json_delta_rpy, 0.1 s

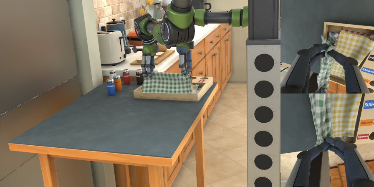R 228 -148 126, 1 -3 -100, -5 -100 3, 0, tips 0 -5 143, 12 6 145, -12 7 145. L 405 -160 108, 2 28 -96, -5 -96 -28, 0, tips 0 7 143, 12 -7 145, -12 -6 145. Base. Camera -188 1393 525, 37 -88 -29, -93 -36 -9

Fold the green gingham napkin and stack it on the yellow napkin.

{"right": {"position": {"x": 0.1, "y": -1.3, "z": 0.1}}, "left": {"position": {"x": -0.1, "y": -1.7, "z": 0.0}}}
